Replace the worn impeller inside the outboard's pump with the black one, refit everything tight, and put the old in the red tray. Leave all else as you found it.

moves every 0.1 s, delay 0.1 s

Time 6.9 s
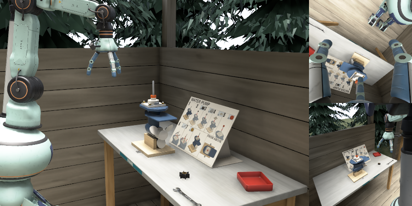C512 R445541601500600500452500588142t500418647i571541647m429541647e359466612

hold
B503498500
B511494500
B521488500
B531482500
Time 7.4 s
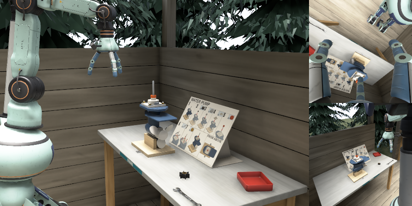C512 R449541601500600500452500588142t500418647i571541647m429541647e364466612

B540477500
B547474500
B552471500
B556469500
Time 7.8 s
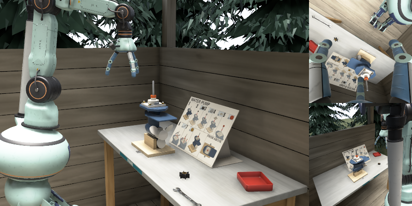C512 R469541600500600500452500588142t500418647i571541647m429541647e380466611

B556468500
B554469500
B551471500
B544475500
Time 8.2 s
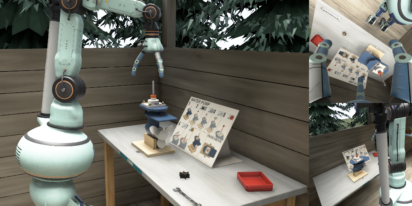C512 R498541599500600500452500588142t500418647i571541647m429541647e409466611

B537479500
B530483500
B520488500
B510494500
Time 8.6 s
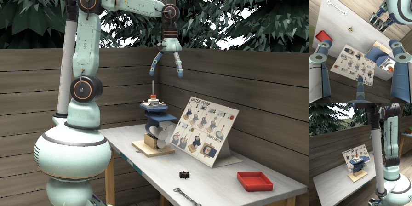C512 R517541599500600500452500588142t500418647i571541647m429541647e430466610

hold
hold
hold
hold
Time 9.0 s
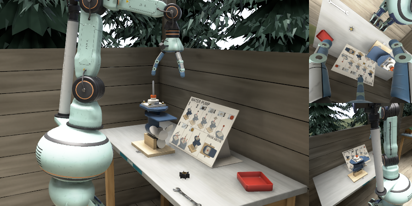C512 R516541599500600500452500588142t500418647i571541647m429541647e431466610

hold
hold
hold
R500501500
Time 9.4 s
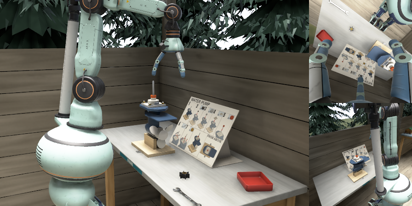C512 R517541599500600500452500588142t500418647i571541647m429541647e431466610

R500506500e500506500
R500513500e500513500
R499519500e500519501
R499523499e501521501
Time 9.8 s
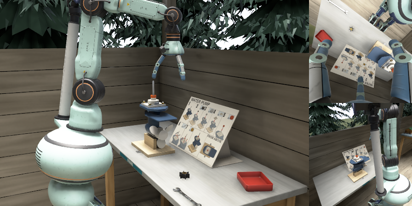C512 R517545599500600500452500588142t500418647i571541647m429541647e431469610

R500525500e501521501
R501523500e501520501
R500519500e500519501
R500518500e500519501
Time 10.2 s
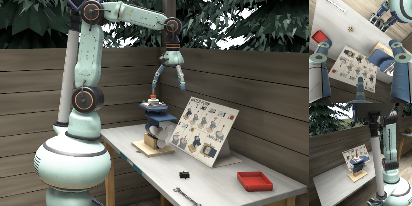C512 R517557599500600500452500588142t500418647i571541647m429541647e431480611

R500520500e501520501
R501520500e501520501
R500521501e501520502
R500519501e500520502
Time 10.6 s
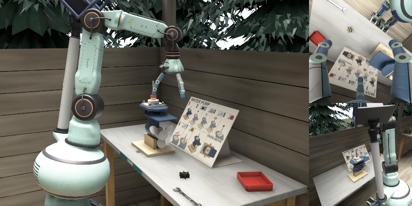C512 R517564599500600500452500588142t500418647i571541647m429541647e432486611

R500514500e499521503
R500506499e499514502
hold
hold
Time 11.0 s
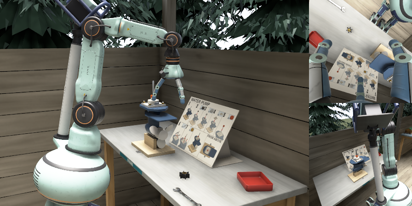C512 R517569599500600500452500588142t500418647i571541647m429541647e431494612

hold
hold
R498502504500506500500t500502500i498499500m502499500
R495502509501514500500t500512500i490494500m510494500
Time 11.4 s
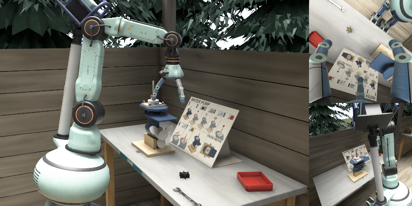C512 R517569599500600500453500588142t500418647i571541647m429541647e431494612

R493502513501522500500i490494500m510494500
R491503516501528500500t500510499i491495499m509495499
R492504516502531500500t500507499i491495499m509495499
R495502510502521500500t500506500i490495500m510495500
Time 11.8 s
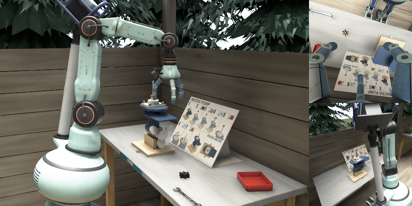C512 R513570605501600502487498599120t500432646i559534647m441534647e428494612

R498501504501508500500t500505500i489494500m511494500
Rt500506500i489494500m511494500
R500500500500500500500t500507500i490494500m510494500
Rt500508500i490494500m510494500
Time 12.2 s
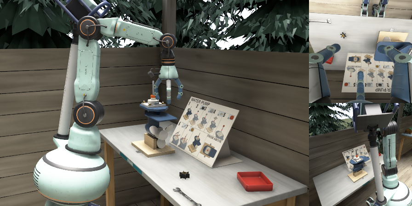C512 R513571607501600503501497600096t500439646i546527646m454527647e426494612

Rt500509500i490494500m510494500
Rt500509500i490494500m510494500
Rt500509500i490494500m510494500
Rt500512500i490494500m510494500
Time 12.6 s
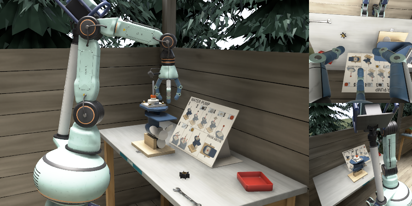C512 R513571607501600503501497600070t500450646i534520647m466520647e426494612

Rt500512500i490494500m510494500
Rt500512500i490494500m510494500
Rt500512500i489494500m511494500
Rt500512500i494496500m506496500
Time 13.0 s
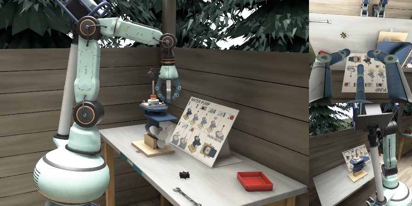C512 R513571607501600503501497600042t500465647i523513647m477513647e426494612

Rt500512500i495497500m505497500
Rt500512500i497498500m503498500
Rt500502499i494497498m506497498
Rt500502500i499499500m501499500
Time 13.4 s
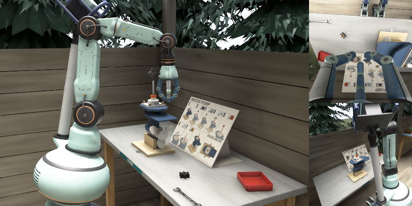C512 R513571607501600503501497600023t500480647i516509647m484509647e426494612

R501501504500508500500t500503499i497498498m503498498
R502502509501520500500t500508498i493496497m507496497
R502503515502532501500t500501500i501501500m499501500
R502504520503542501500t500501499i498499499m502499499
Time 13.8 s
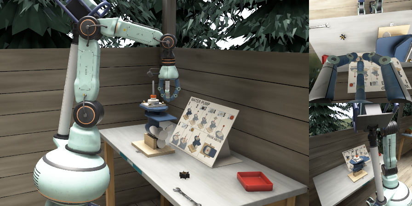C512 R513571610501600503521496598011t500484645i511506644m489506644e426494612

R502504523503547501500t500498501i505503502m495503502
R501504523504549502500i503502502m497502502
R497504522504549502500
R493504520504549503500t500500501
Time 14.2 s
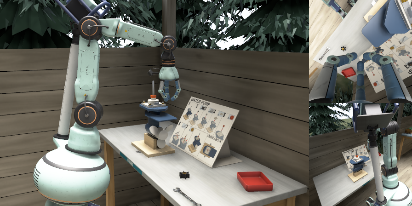C512 R514573620502600507580494560018t500482646i514508646m485508646e427494610

R489504519504550503500
R486503518504550503500
R483503518505550504500
R483503517505550504500
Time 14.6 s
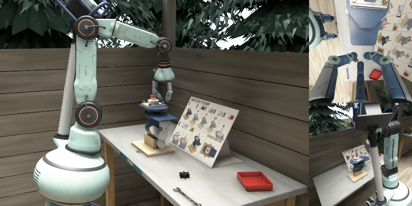C512 R508575628503599510599498488019t500482647i515509647m485509647e423493608

R483503516505548505500
R483503516505548505500
R484504517505548506500
R484503518505547506500
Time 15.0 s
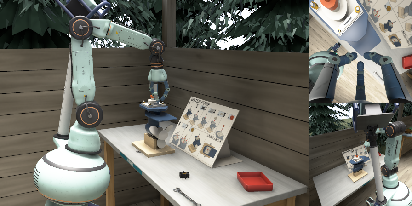C512 R500576637505599514558509419019t500482647i515509647m485509647e415493604

R486503518505546506500
R486502518505547507500
R487503518505546507500
R487503518505546507500
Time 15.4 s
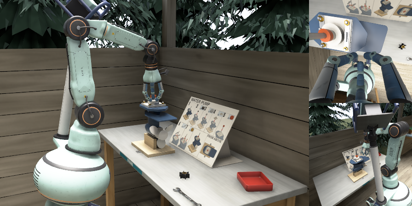C512 R494577644506598517499517401019t500482647i515509647m485509647e413494600

R488502515505539507500
R491501512505531505500
R495501508503519503500
hold
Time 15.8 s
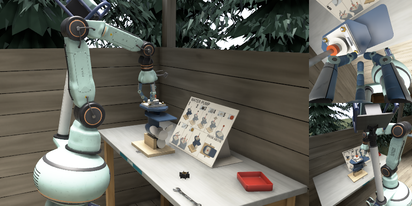C512 R490578650507598520448520417019t500482647i515509647m485509647e412494596

hold
hold
hold
R501504506
R501509512499500501500
